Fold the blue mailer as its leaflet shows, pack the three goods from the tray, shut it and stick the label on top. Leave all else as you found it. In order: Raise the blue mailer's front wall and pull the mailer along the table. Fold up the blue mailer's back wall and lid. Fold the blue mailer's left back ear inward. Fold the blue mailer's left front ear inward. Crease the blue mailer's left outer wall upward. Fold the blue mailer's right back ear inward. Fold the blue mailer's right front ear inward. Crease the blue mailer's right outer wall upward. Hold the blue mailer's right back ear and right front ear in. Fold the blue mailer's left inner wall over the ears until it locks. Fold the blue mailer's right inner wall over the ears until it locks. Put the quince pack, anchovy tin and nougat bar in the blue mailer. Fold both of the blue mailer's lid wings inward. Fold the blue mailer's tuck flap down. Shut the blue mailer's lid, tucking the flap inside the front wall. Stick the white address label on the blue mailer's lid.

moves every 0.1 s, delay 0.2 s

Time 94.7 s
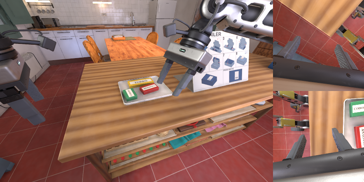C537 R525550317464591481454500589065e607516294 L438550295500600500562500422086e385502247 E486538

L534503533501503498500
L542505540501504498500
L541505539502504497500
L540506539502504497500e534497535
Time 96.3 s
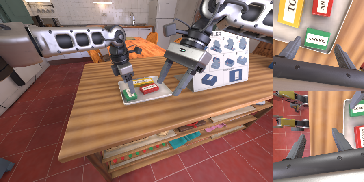C537 R525550316464591481454500589065e607516294 L493571347519598508538500407082e433515291 E486538

L500500500500500499500
L500502500500500499503
L499513500
L499524501
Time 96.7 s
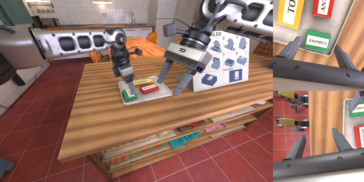C537 R525550317464591481454500589065e607516294 L493572347520598508538500407085e432516291 E486538

L499526501e500508502
L499521500e499506501
L500511500
L500504500
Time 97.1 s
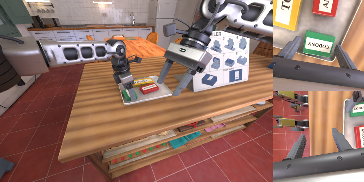C537 R525550317464591481454500589065e607516294 L492581347520598508538500407085e432520291 E486538

hold
L500500500500500500496
hold
L500500500500500500496
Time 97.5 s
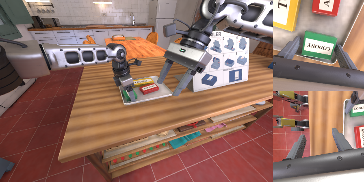C537 R525550317464591481454500589065e607516294 L492583347520598508538500407081e432520292 E486538

hold
L500500500500500500496
hold
L500500500500500500496
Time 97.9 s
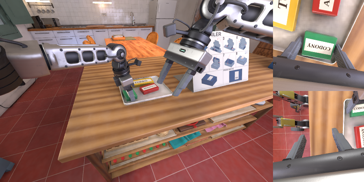C537 R525550317464591481454500589065e607516294 L492583347520598508538500407073e432520292 E486538

hold
L500500500500500500496
hold
L500500500500500500496
hold
L500499500
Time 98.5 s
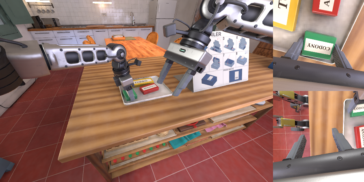C537 R525550317464591481454500589065e607516294 L492583347520598508538500407068e432520292 E486538

L500494500
L499486499500500500506
L495471496
L489459490
L482457483
